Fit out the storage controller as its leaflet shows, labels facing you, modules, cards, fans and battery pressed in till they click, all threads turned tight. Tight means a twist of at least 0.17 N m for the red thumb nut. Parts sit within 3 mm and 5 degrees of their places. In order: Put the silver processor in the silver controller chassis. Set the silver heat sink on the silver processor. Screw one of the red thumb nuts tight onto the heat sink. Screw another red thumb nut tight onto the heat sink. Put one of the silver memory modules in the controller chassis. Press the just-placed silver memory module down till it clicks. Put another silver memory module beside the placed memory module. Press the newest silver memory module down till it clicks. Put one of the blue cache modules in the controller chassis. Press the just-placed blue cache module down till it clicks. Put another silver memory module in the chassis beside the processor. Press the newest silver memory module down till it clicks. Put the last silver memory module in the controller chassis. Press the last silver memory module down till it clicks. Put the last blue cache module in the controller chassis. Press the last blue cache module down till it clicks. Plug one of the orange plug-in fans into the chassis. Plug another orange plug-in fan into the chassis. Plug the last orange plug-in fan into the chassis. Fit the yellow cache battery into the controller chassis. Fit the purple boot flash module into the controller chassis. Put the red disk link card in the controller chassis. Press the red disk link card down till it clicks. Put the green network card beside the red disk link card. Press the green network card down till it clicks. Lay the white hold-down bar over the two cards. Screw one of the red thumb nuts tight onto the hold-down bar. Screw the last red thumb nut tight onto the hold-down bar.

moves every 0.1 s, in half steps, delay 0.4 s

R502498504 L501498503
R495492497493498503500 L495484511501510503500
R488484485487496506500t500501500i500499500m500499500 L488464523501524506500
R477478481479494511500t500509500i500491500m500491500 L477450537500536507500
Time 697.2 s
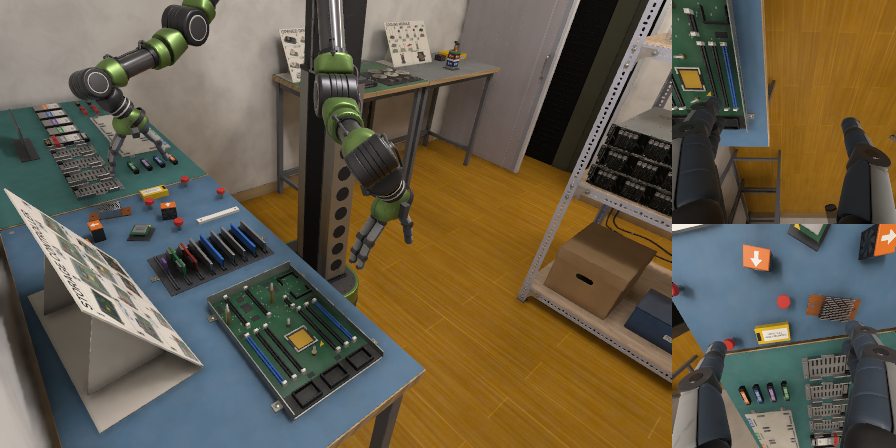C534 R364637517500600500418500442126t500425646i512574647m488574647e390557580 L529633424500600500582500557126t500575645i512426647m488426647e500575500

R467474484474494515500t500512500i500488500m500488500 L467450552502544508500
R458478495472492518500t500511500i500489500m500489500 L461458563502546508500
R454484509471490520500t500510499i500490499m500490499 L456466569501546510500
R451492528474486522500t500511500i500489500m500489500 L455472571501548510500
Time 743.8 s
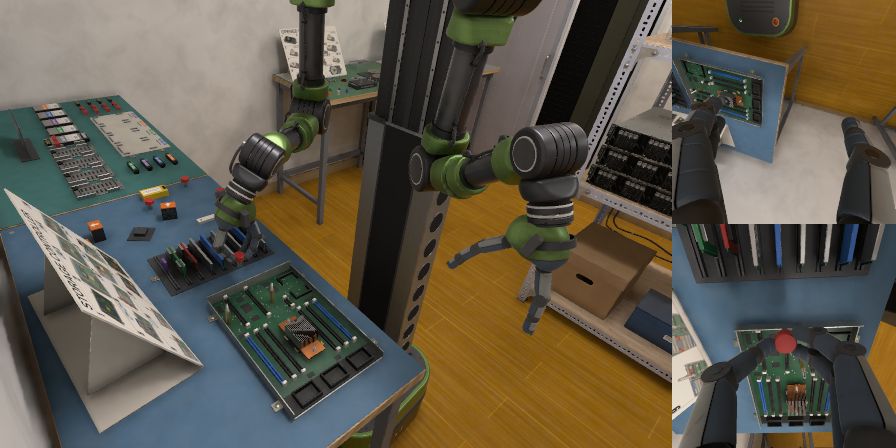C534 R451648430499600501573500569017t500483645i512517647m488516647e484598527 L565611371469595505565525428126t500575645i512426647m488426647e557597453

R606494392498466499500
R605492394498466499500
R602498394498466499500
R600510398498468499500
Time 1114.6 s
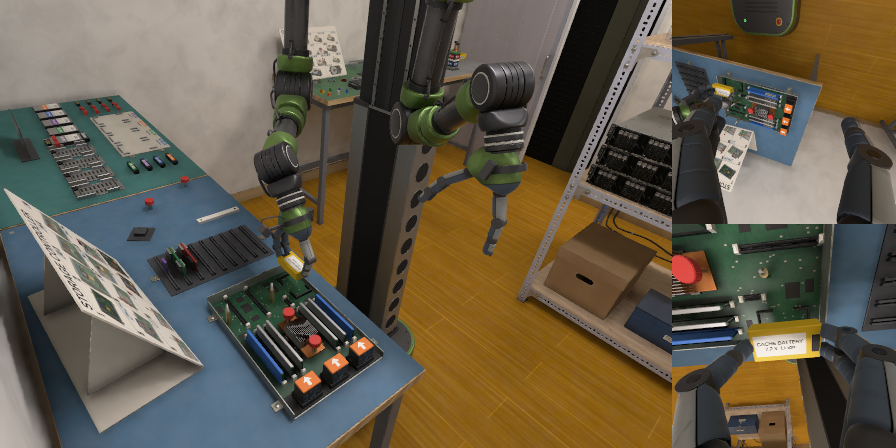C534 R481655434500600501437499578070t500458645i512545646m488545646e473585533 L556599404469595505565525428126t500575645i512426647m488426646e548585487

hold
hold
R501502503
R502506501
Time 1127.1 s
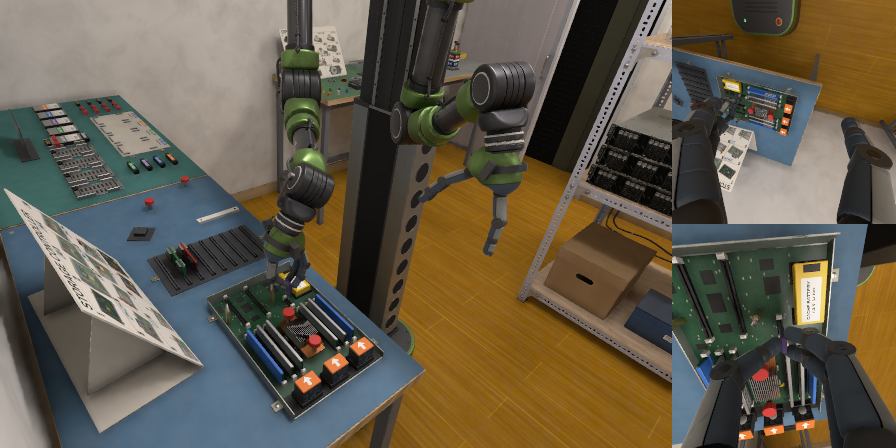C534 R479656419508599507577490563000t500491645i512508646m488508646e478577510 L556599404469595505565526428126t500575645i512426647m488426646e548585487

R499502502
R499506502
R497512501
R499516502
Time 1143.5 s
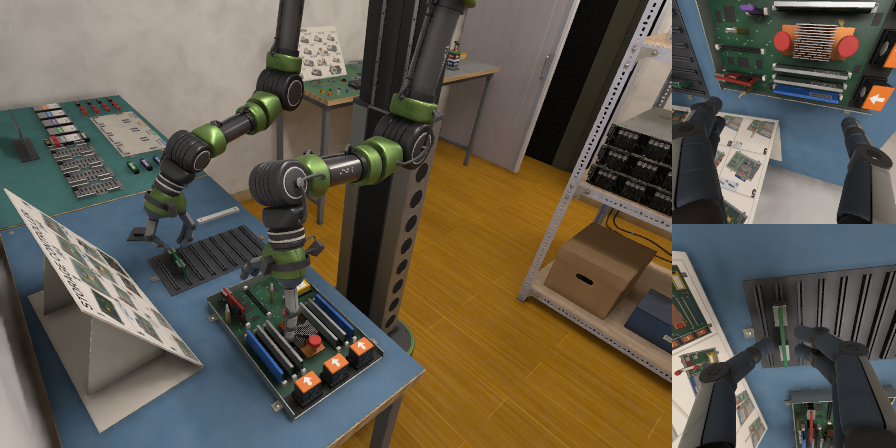C534 R407656448500600500578500563022t500480646i512519647m488519647e464584533 L471637387473596511558525423126t500575645i512426647m488426646e536584456

L411536614
L416536610
L422534605
L438526584
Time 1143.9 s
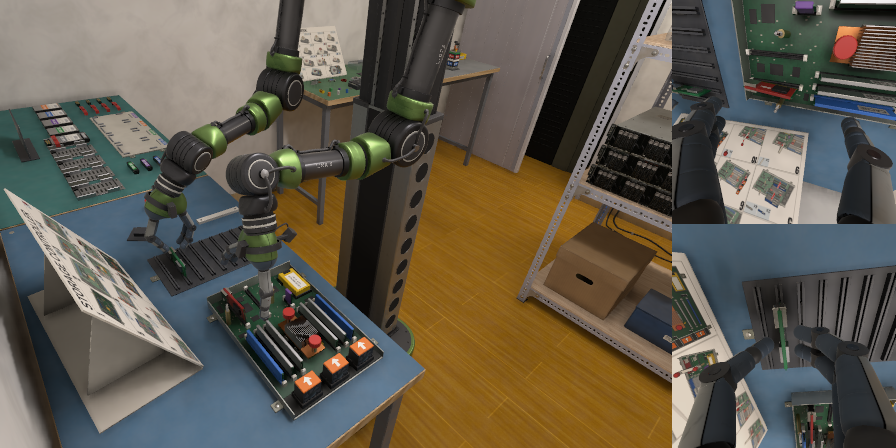C534 R407656448499600500578500563022t500480646i512519647m488519647e464584533 L457643404474596511558525423126t500575645i512426647m488426646e534584459

L464516553
L484506525
hold
hold
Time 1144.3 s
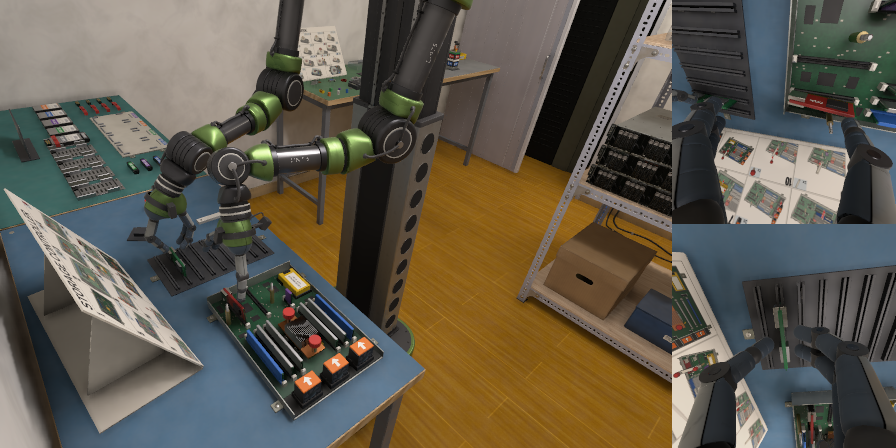C534 R407656448499600500578500563022t500480646i512519647m488519647e464584533 L443649421474596511558525423126t500575645i512426647m488426646e528583461

hold
R502508501 L500508496
R502518501498500499500 L501516491501500503500
R502532501 L500520493
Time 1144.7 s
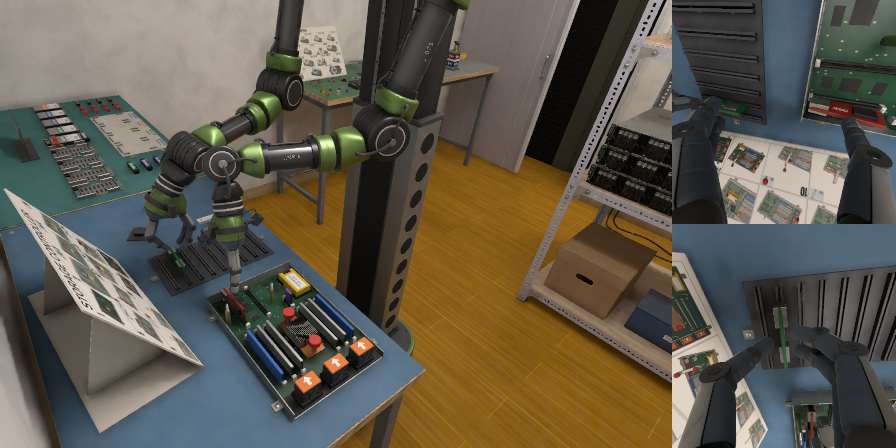C534 R407656448500600500578500563022t500480646i512519647m488519647e464584533 L440651426474596511558525423126t500575645i512426647m488426646e525582462

R502540501t500505500i500495500m500495500 L502518497
R502534501i500494500 L504516500
R502522501t500506500m500495500 L507522504
R502512501t500506500i500494500m500494500 L507528504t500501500
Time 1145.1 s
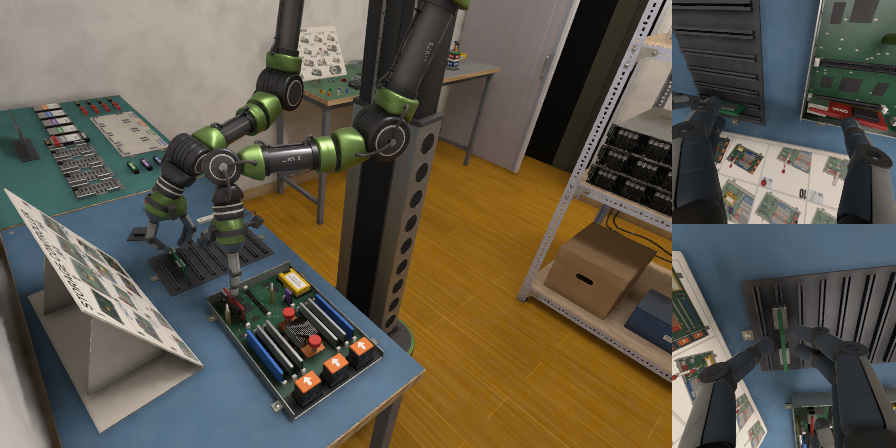C534 R407658448500600500578500563022t500480646i512519647m488519647e463584533 L440652425473596512558526423126t500575645i512426647m488426646e525582462

R501508498t500506500i500494500m500495500 L507534504
R501504498t500506500i500494500m500495500 L508534503
Rt500500499i500499499m500494500 L505530503t500497502
Rm500494500 L508530503t500496502
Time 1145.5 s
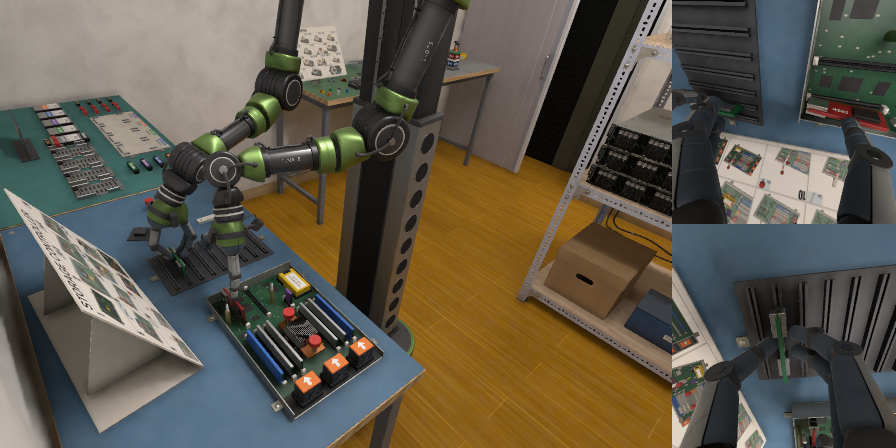C534 R407663449500600500578500563012t500485646i512514647m488514647e463584532 L440654425473596510558524422126t500575645i512426647m488426646e525582462

Rt500505498i500494498m500498499 L508530503
Rt500512496i500490497m500496497 Lt500495502
Rt500518493i500486495m500492495 Lt500494503
Rt500518492i500484494m500489495 Lt500493503
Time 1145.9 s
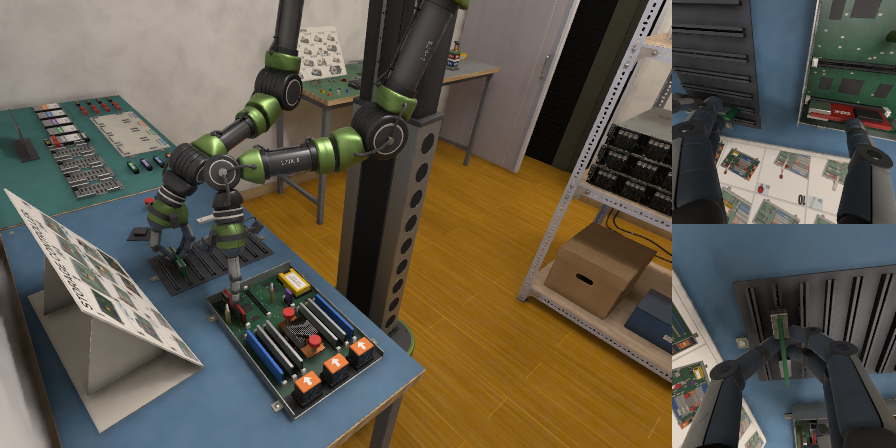C534 R407663449500600499578500563006t500488646i512513648m488508647e462584531 L440656425474596507558522422126t500578644i512426647m488426646e524581462

Ri500483493m500488494 Lt500493503
Rt500516493 L511526502t500492503
hold
R503500495 Lt500492503
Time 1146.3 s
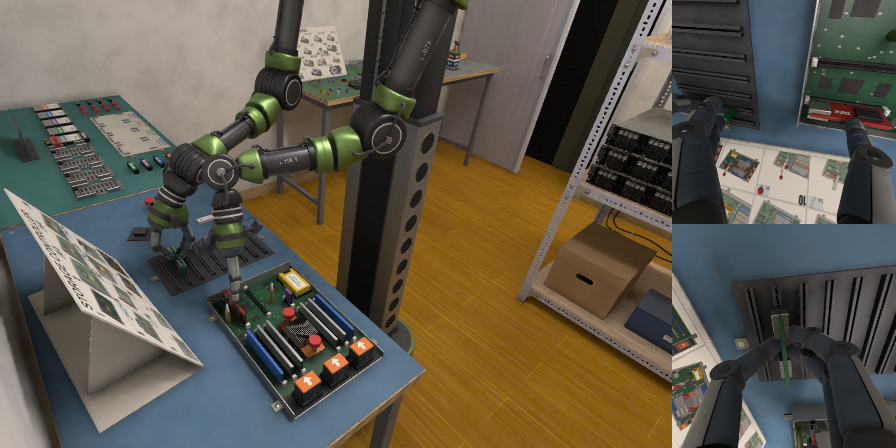C534 R407664449500600500578500563003t500490645i512512648m488508646e462584531 L439656425475597506559520422126t500578644i512426647m488426646e523581462

R502502494 Lt500492504
Lt500491504
hold
hold
L509514501t500490504
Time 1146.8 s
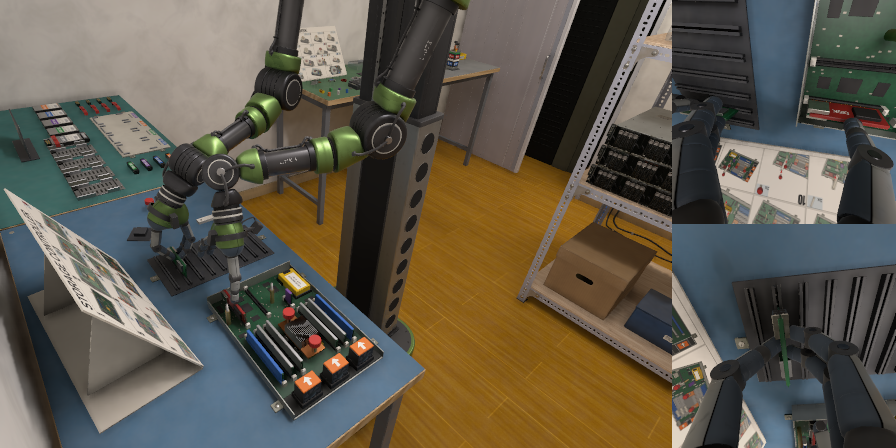C534 R407664448500600500578500563003t500490645i512512648m488507646e462584531 L440656425475597505559519421126t500577644i512426647m488426646e523581462

L509504501
L509500501t500490504
L506500502
L503500502
L502500504
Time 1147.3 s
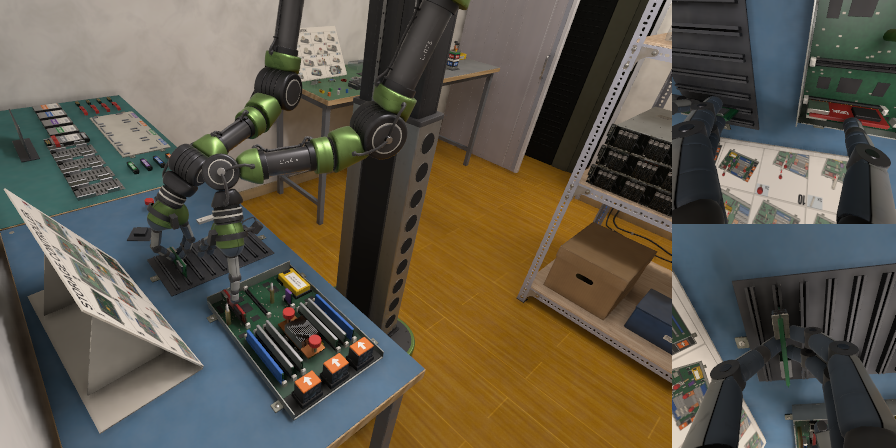C534 R407664448500600500578500563003t500491645i512512648m488507646e462584531 L440656425475597506559519421126t500577645i512426647m488426646e523581462

L502498504
L502490504t500493502
L502474504
L502460501t500498500
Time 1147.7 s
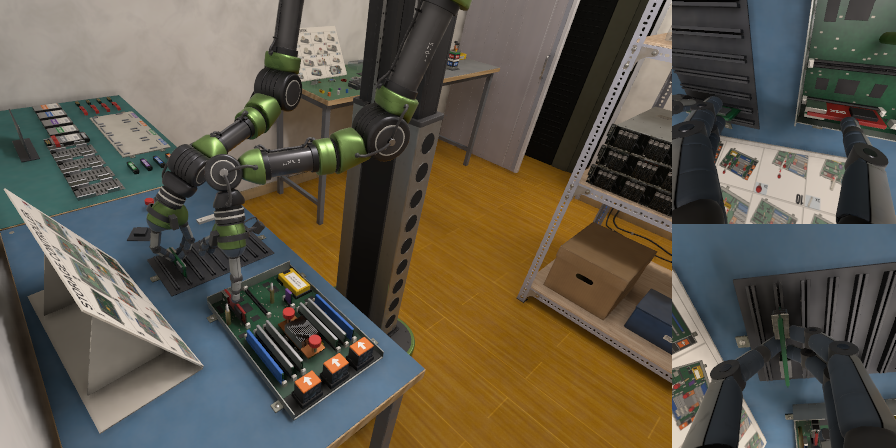C534 R407664448500600500578500563003t500490645i512512648m488507646e462584531 L441655424474596509558523422126t500574646i512426647m488426646e525582462

L502464501t500506498
Lt500508497
hold
hold
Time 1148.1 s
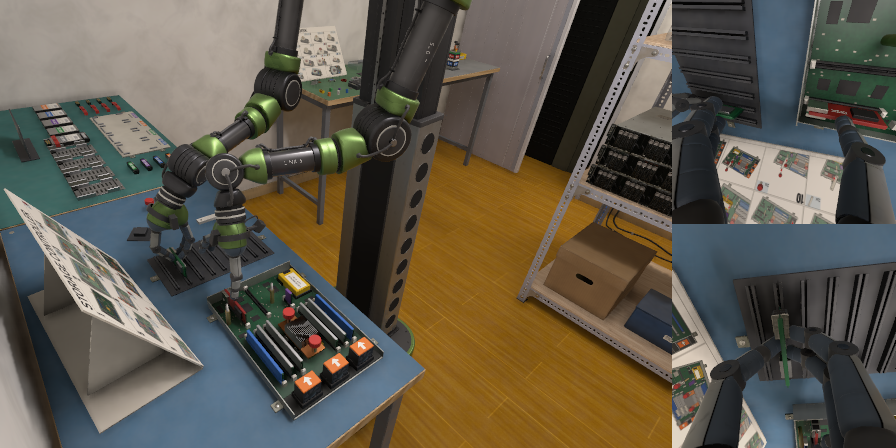C534 R407664448500600500578500563003t500490645i512512648m488507646e462584531 L441654425473596511558525423124t500568648i512426647m488426646e526582462

hold
R504476500 L520474484
R511452497498500499500 L542454467
R535430482498500496500 L568448448
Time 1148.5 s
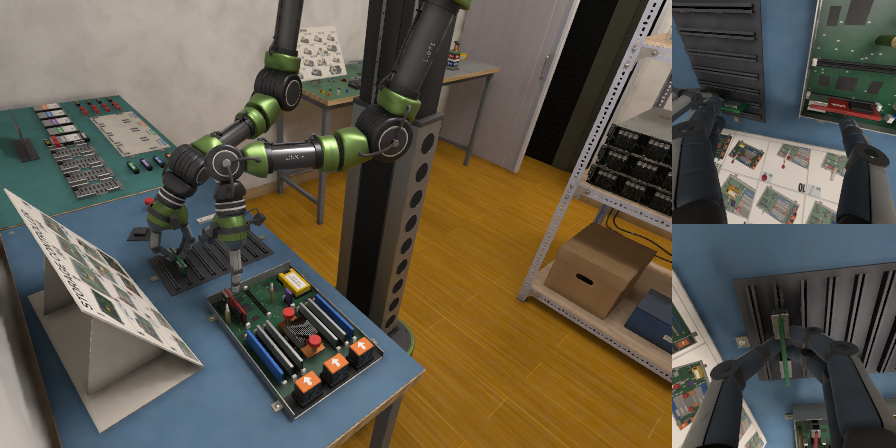C534 R407664448500600500578500563003t500490645i512512648m488507646e462584531 L441649425472595512558526423126t500574646i512426647m488426646e527582462

R566424466497500493500 L585458436
R597438450495498492500 L595472428
R617460441496498491500 L600480424
R628480436495500490500 L601482422
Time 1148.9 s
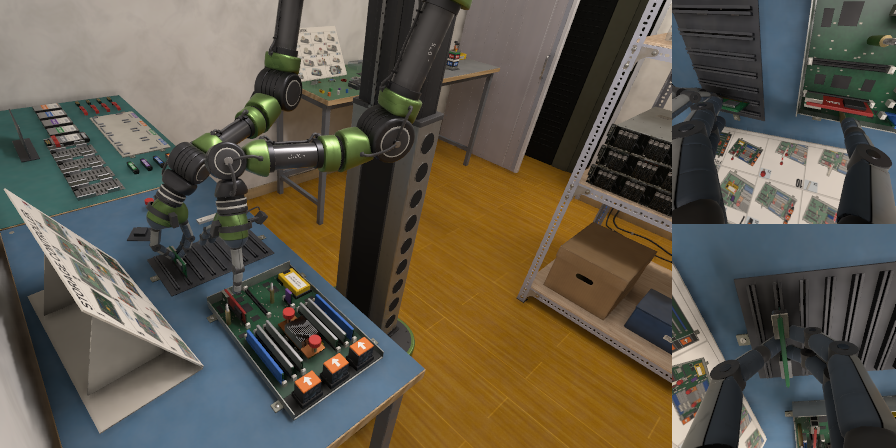C534 R407661448500600500578500563003t500490645i512512648m488507646e463584532 L443646423472595512558526423126t500575645i512426647m488426646e528583462

R631488434495500490500 L601484422
R633492432495500490500 L601484422
R633494432495500490500 L598484423
R629504435495500490500 L596484426
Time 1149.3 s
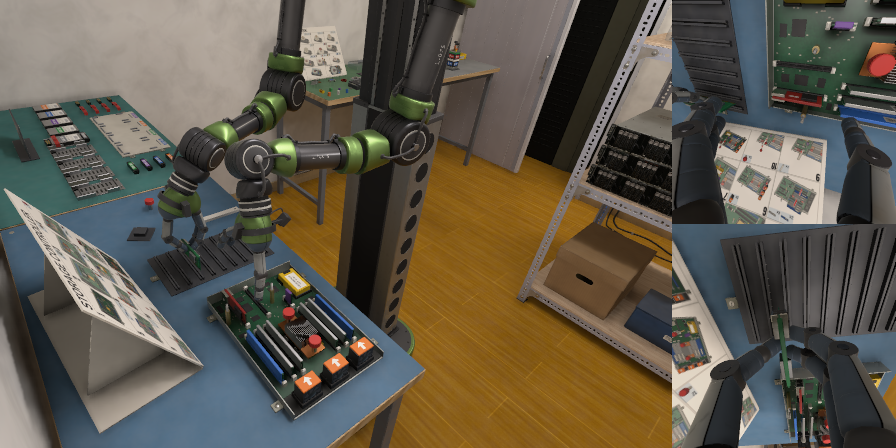C534 R420651441504600498577498563003t500490645i512512648m488507646e466584532 L457641412472595512558527423126t500575645i512426647m488426646e537585463

R621520439494500491500 L587486434
R589542457 L562490454
R555556476496500495500
R525546490
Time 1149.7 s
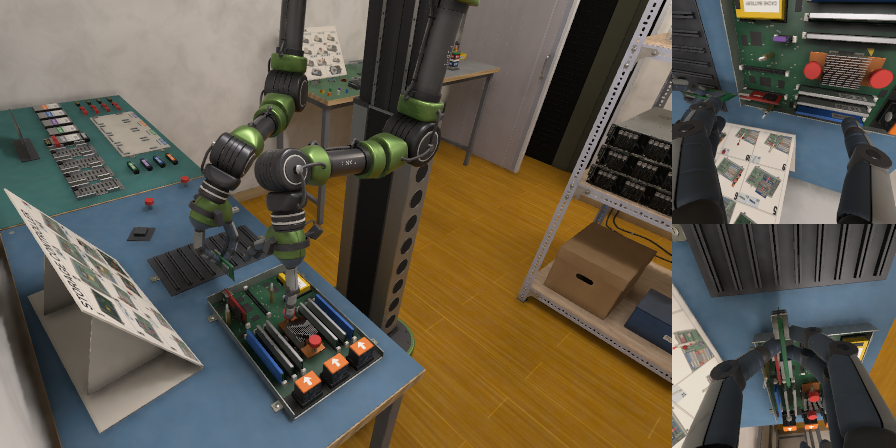C534 R442649430509599495577496563003t500490645i512512648m488507646e468584528 L473638399472595512558527423126t500575645i512426647m488426646e543585464

R509528501
hold
R501502503
L501498503
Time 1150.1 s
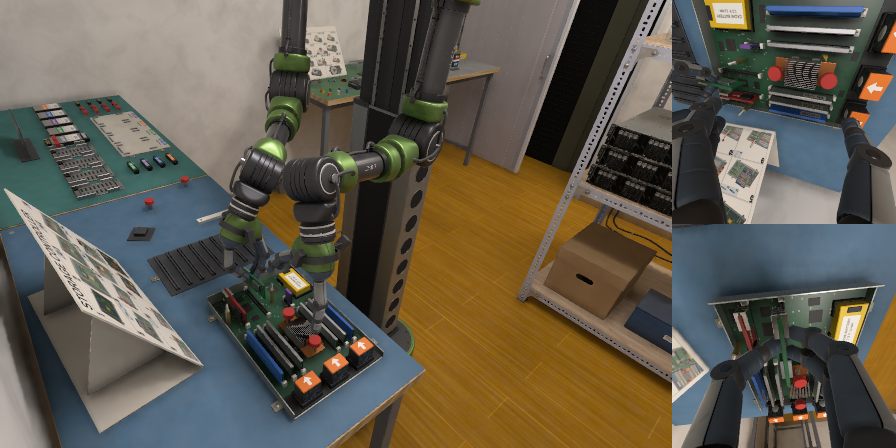C534 R458655422513599493577495564003t500490645i512512648m488507646e471582522 L485637390472595512558527423126t500575645i512426647m488426646e545586464

hold
hold
hold
R498498506 L498498503
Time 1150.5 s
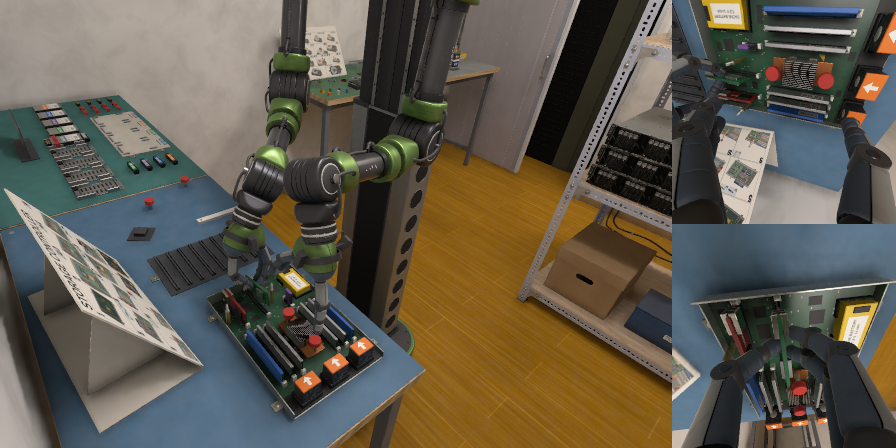C534 R459659422514599492577494564003t500490645i512512648m488507646e471582521 L485636390472595512558526423126t500575645i512426647m488426646e545586464

Rt500515493i500482492m500489495
R498498506
hold
hold
hold
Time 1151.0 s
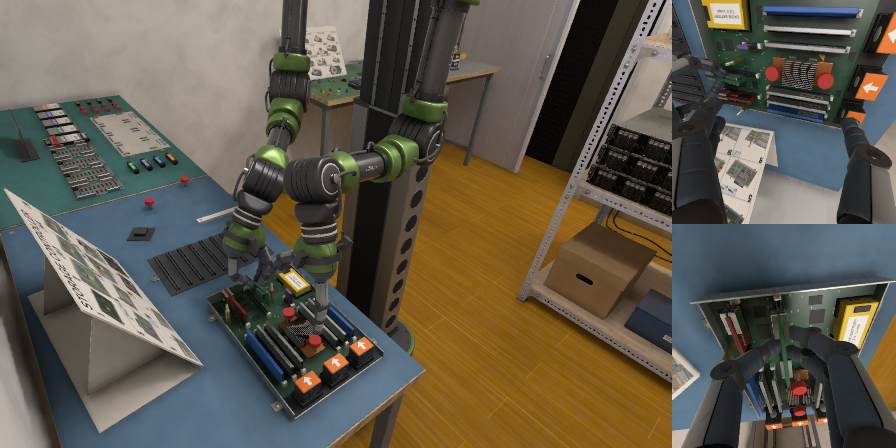C534 R459659422514599492577494564003t500490645i512512648m488507646e471582521 L485636390472595512558526423126t500575645i512426647m488426646e545586464

R498500503502502501500
R497504505503504502500
R497508505
R500512504
R501514503
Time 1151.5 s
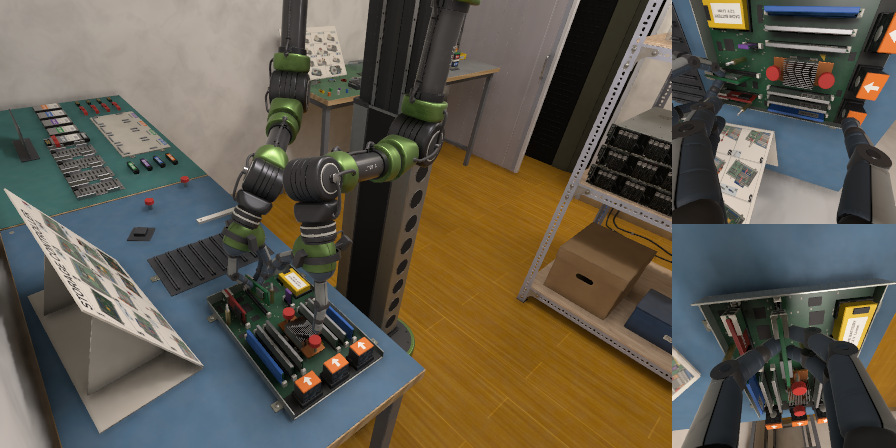C534 R459658422514599492577494564003t500490645i512512648m488507646e471582522 L485636390472595512558526423126t500575645i512426647m488426646e545586464

R501514503
R501514503
R499512502
R501514503
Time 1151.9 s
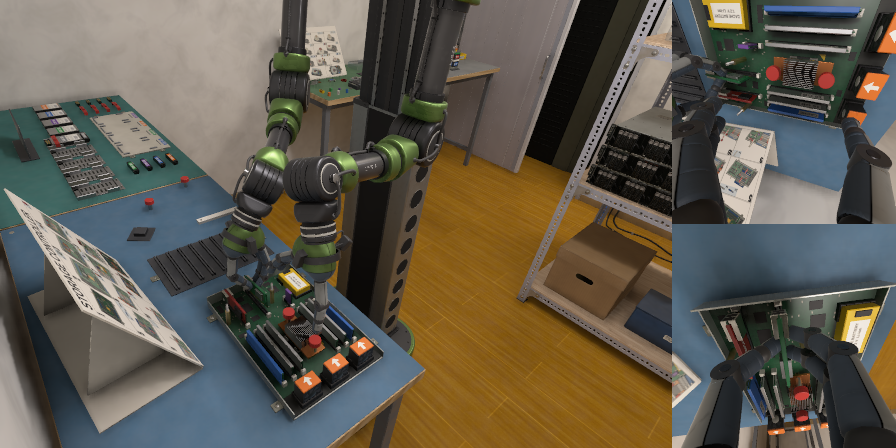C534 R458660422513599494578494562003t500490645i512512648m488507646e471582521 L485636390472595512558526423126t500575645i512426647m488426646e545586464

R502514501
hold
hold
hold
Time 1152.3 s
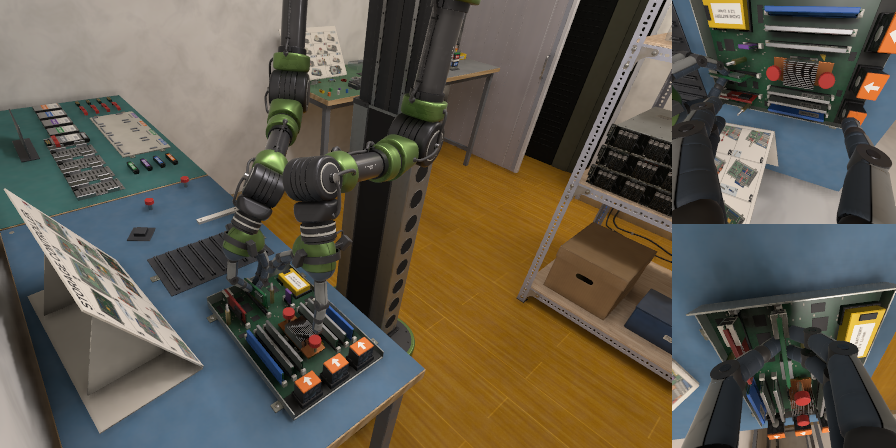C534 R458662423513599493578494562003t500490645i512512647m488507646e471581520 L485636390472595512558526423126t500575645i512426647m488426646e545586464

R502508501500502500500
R502502501
R503502502500504500500
R503504502502504501500
